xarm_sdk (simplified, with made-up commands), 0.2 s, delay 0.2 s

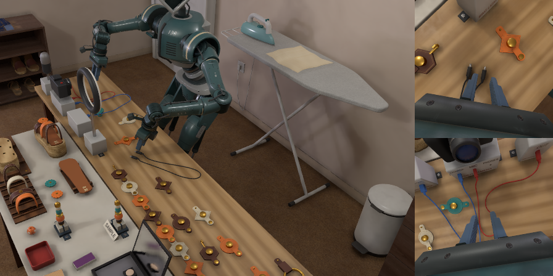R 451 -157 130, 29 -1 -96, -3 -100 0, 29. L 483 385 52, 18 -30 -94, -86 -52 0, 28. Base. Camera 1174 1758 1211, -49 -64 -59, -81 58 5
right.set_servo_cartesian([451.0, -157.3, 130.4, 179.9, -16.7, -1.6])
right.set_gripper_position(222)
left.set_servo_cartesian([482.7, 384.9, 52.1, -180.0, -20.5, -58.9])
left.set_gripper_position(214)
base.move(0.0, 0.0, 0.0)

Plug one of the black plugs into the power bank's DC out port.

right.set_servo_cartesian([451.2, -157.3, 130.3, 179.8, -16.7, -1.6])
left.set_servo_cartesian([484.4, 381.2, 15.5, -179.9, -20.5, -58.0])
base.move(0.2, 0.0, 0.0)
